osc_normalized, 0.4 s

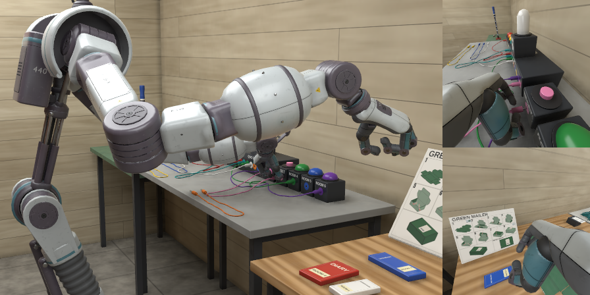R 582 -755 301, 30 36 -88, 76 -65 0, 10, tips 24 37 133, 26 80 135, 9 54 92. L 844 134 29, 46 -3 -89, 8 -99 8, 11, tips 25 -36 133, 26 -80 135, 9 -55 84. Base. Camera -357 -1733 553, 45 88 -17, 89 -46 -1

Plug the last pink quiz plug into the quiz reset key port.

[0.000, 0.000, 0.000, 0.000, 0.000, 0.000, 0.83, 0.000, 0.000, 0.000, 0.000, 0.000, 0.000, 0.000, 0.000, 0.000, -0.086, 0.004, -0.023, 0.000, 0.000, 0.000, 0.83, 0.000, -0.006, 0.000, 0.000, 0.000, 0.000, 0.000, 0.003, 0.039, 0.000, 0.000, 0.000]
